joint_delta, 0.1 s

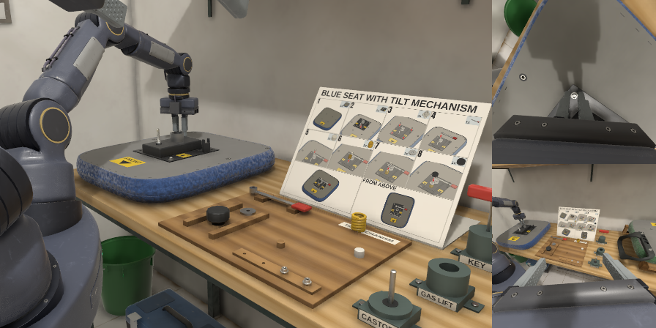R joints 28 -22 -22 100 44 95 79, 283 -344 416, 62 67 -41, 75 -66 5, 110. L joints 52 38 4 55 -16 72 17, 394 661 89, 0 0 -100, 89 -45 0, 14. Torso joints 427. Base. Camera 248 -724 391, 24 93 -28, 97 -25 0

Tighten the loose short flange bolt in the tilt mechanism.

R500500499501500500498500 L484499466501525497769500
